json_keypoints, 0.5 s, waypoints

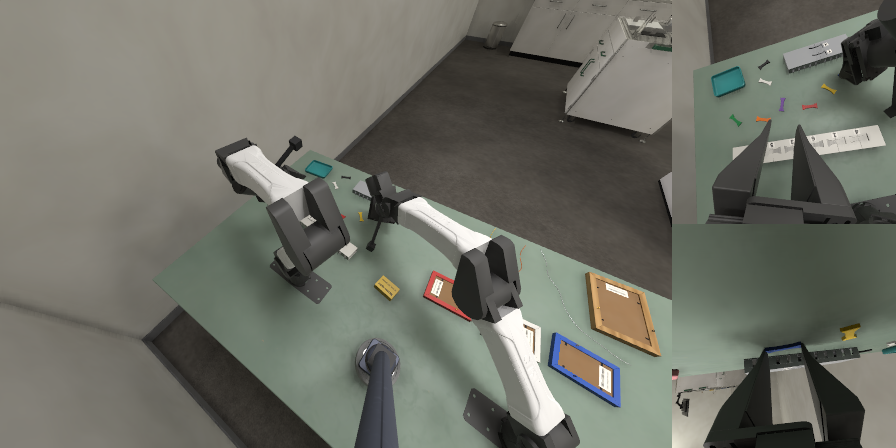R 392 213 13, 64 28 -72, -39 92 0, 39. L 239 407 194, 72 -7 -69, -34 -90 -27, 30. Camera -101 44 637, 48 36 -80, 60 -80 0
{"right": {"points": [315.6, 179.7, 99.2, 404.0, 185.8, 13.1, 380.8, 239.8, 13.3]}, "left": {"points": [152.0, 415.0, 276.3, 230.2, 384.3, 187.1, 247.2, 428.9, 200.5]}}

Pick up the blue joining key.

{"right": {"points": [304.8, 158.4, 119.2, 383.8, 169.7, 26.4, 364.9, 214.6, 28.6]}, "left": {"points": [165.2, 420.9, 270.1, 239.8, 394.8, 176.5, 261.6, 434.9, 195.8]}}
